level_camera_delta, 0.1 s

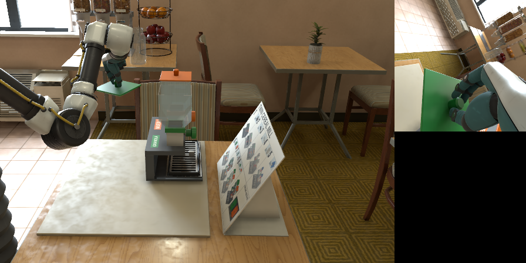R -261 406 1267, 13 95 28, -57 -16 81, 13, tips 15 32 124, 23 59 125, 6 60 125, -10 43 56, -22 41 51. Base. Camera 1516, 1 42 91, 100 -2 0

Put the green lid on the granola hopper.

R532485499500520500487t501514496i499492497m500493497r500500500l500500500 B500500500
